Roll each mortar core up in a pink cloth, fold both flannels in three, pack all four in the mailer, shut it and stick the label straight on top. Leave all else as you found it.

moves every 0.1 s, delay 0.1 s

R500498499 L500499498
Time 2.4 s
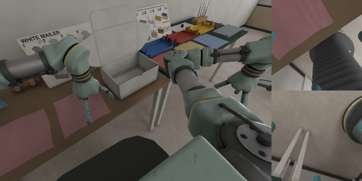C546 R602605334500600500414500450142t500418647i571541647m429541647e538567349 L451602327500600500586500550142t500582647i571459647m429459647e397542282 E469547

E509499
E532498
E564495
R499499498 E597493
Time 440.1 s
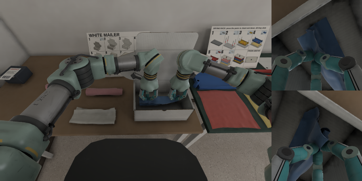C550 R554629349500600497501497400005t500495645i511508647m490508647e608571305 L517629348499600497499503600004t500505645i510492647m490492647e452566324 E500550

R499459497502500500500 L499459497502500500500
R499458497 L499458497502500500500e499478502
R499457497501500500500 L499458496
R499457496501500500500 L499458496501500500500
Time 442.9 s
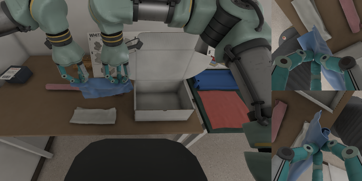C550 R484582334501600499500499400005t500495645i511508647m490508647e555528324 L447582334500600500501500600004t500505645i510492647m490492647e387536303 E500550

hold
L500498499
hold
hold
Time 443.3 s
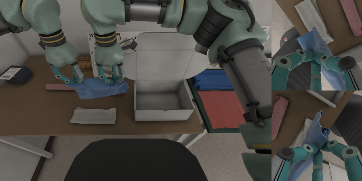C550 R481582334500600500500500400005t500495645i511508647m490508647e550528324 L443582334500600500501500600004t500505645i510492647m490492647e384536300 E500550

hold
hold
L502498499
hold
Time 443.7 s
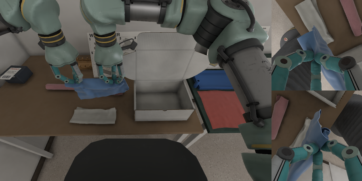C550 R480582334500600500500500400005t500495645i511508647m490508647e550528324 L443582334500600500501500600004t500505645i510492647m490492647e384536299 E500550

R503499499
hold
hold
R501498498
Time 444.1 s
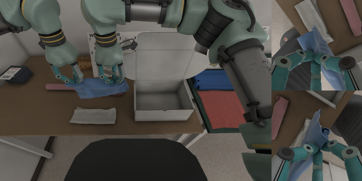C550 R481582334500600500500500400005t500495645i511508647m490508647e550528323 L443582334500600500501500600004t500505645i510492647m490492647e384536300 E500550

hold
hold
hold
B500503500
B500509500
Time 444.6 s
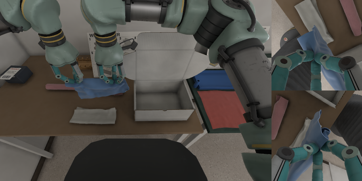C550 R481582333500600500500500400005t500495645i511508647m490508647e550528323 L443582334500600500501500600004t500505645i510492647m490492647e384536300 E500550

B500518500
B499527500
B499535500
B499542500
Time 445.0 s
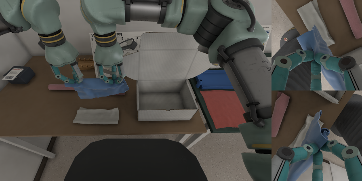C550 R477579333500600500499500400005t500495645i511508647m490508647e545525323 L440579334499600500501500600004t500505645i510492647m490492647e379533300 E500550

B499548500
B499553500
B499557500
L501499499 B498559500
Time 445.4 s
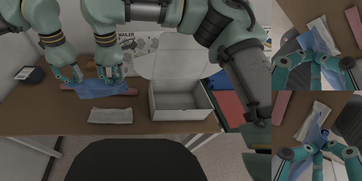C550 R479579331500600500499500400005t500495645i511508647m490508647e548525321 L441579332500600500502500600004t500505645i510492647m490492647e381533298 E500550

B498560500
B499561500
B499560500
B498557500
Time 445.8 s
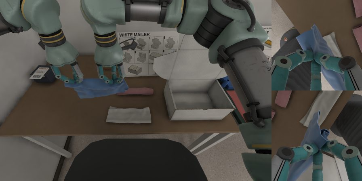C550 R471579331500600500499500400005t500495645i511508647m490508647e541525322 L434579332500600500501500600004t500505645i510492647m490492647e375533298 E500550

B499553500
B499548500
B499542501
R503499499 B499535500
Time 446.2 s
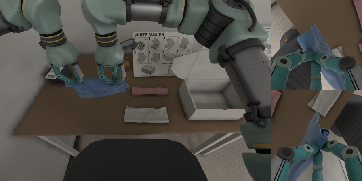C551 R477583331500600500502500400005t500495645i511508647m490508647e547529323 L439583331500600500499500600004t500505645i510492647m490492647e381537296 E500550

B499527500
B499518500
B500510500
hold
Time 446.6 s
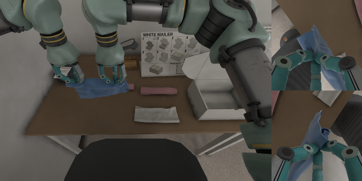C550 R477579333501600500501500400005t500495645i511508647m490508647e548525324 L440579333500600500500500600004t500505645i510492647m490492647e382533298 E500550

hold
hold
hold
hold
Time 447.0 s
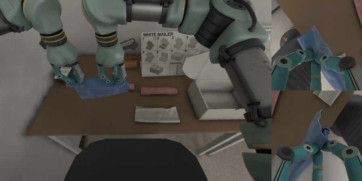C550 R477579333500600500501500400005t500495645i511508647m490508647e547525324 L440579333499600500500500600004t500505645i510492647m490492647e381533298 E500550

hold
hold
hold
hold
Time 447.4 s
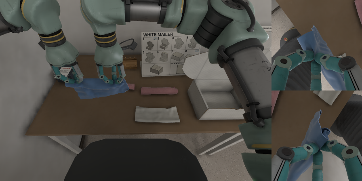C550 R477579333500600500501500400005t500495645i511508647m490508647e547525324 L440579333500600500500500600004t500505645i510492647m490492647e381533298 E500550

hold
hold
hold
hold
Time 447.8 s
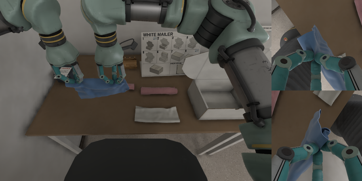C550 R480584332500600500500500400005t500495645i511508647m490508647e550530322 L443584332500600500500500600004t500505645i510492647m490492647e384538297 E500550

hold
hold
R502506495 L502506495
R502514491 L502514491
R503526486 L502526485
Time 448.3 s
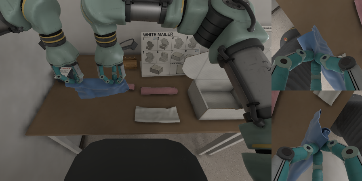C550 R477580333500600500501500400005t500495645i511508647m490508647e547525324 L440580333500600500500500600004t500505645i510492647m490492647e381533298 E500550

R504534482 L502534482
R504540480 L503539480
R504541480 L503540481
R503538483 L503538483
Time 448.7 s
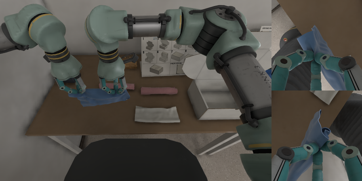C550 R478591328500600500501500400005t500495645i511508647m490508647e548532326 L440591327500600500500500600004t500505645i510492647m490492647e378541297 E500550

R502535485 L502535485
R501532487 L501532487
R501531487 L501531487
R501531489 L501531489
